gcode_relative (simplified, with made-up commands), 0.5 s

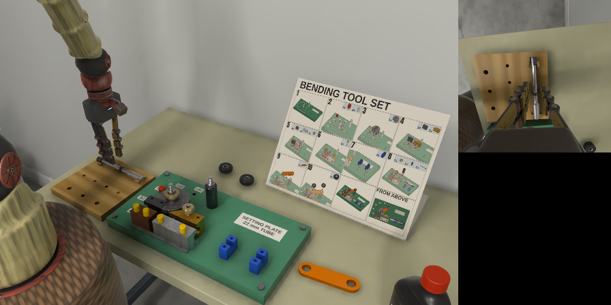R 392 357 80, 0 -1 -100, 97 24 0, 25. Base. Camera -3 -655 754, 53 65 -55, 76 -65 -3

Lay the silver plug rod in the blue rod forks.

G91 G1 X-0.5 Y0.6 Z-3.8 A-0.1 B0.0 C0.5 S25.3
